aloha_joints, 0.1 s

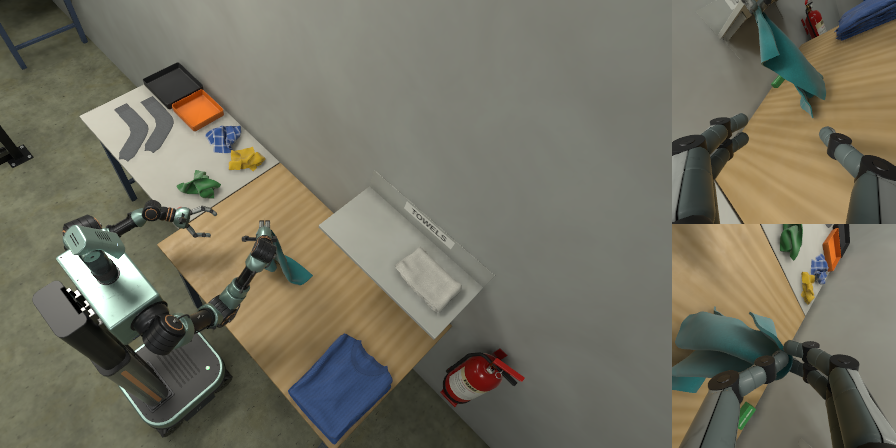R joints 34 -6 110 30 -106 -30, 599 -75 333, 48 57 -66, 42 51 75, 0, tips 0 -4 141, 12 8 144, -12 9 146. L joints -14 26 129 63 -49 15, 480 146 219, 66 -67 -34, -70 -39 -59, 78, tips 0 48 145, 12 -47 147, -12 -48 147. Torso joints 751. Base. Camera 58 -807 1944, 41 30 -86, 71 -69 10
[-0.252, 0.449, 2.248, 1.097, -0.854, 0.257, 0.62, 0.000, 0.048, 0.145, 0.012, -0.047, 0.147, -0.012, -0.048, 0.147, 0.597, -0.111, 1.911, 0.524, -1.845, -0.523, 0.00, 0.000, -0.004, 0.141, 0.012, 0.008, 0.144, -0.012, 0.009, 0.146, 0.751, 0.000, 0.000, 0.000]

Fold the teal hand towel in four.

[-0.235, 0.401, 2.215, 1.113, -0.881, 0.271, 0.59, 0.000, 0.047, 0.145, 0.012, -0.047, 0.146, -0.012, -0.047, 0.147, 0.611, -0.111, 1.922, 0.531, -1.847, -0.501, 0.00, 0.000, 0.017, 0.127, 0.012, -0.012, 0.134, -0.012, -0.014, 0.133, 0.751, 0.000, 0.000, 0.000]
